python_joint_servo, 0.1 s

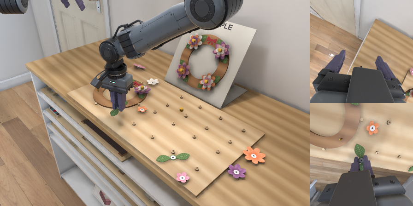R joints -6 54 -76 117 -12 -63 87, 71 -198 68, 0 0 -100, 10 -100 0, 15. L joints 5 2 30 99 -53 -75 24, 508 379 222, 45 0 -89, 0 -100 0, 94. Torso joints 787. Base. Camera -539 -684 612, 72 40 -57, 49 -87 0
right.servo_j([-0.097, 0.940, -1.329, 2.048, -0.216, -1.096, 1.526])
right.gripper.move(0.015)
left.servo_j([0.092, 0.030, 0.515, 1.728, -0.919, -1.309, 0.427])
left.gripper.move(0.094)
torso.move(0.787)
base.move(0.000, 0.000, 0.000)

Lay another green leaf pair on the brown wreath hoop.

right.servo_j([-0.107, 0.814, -1.213, 2.034, -0.429, -1.194, 1.570])
right.gripper.move(0.012)
left.servo_j([0.092, 0.030, 0.515, 1.729, -0.919, -1.309, 0.428])
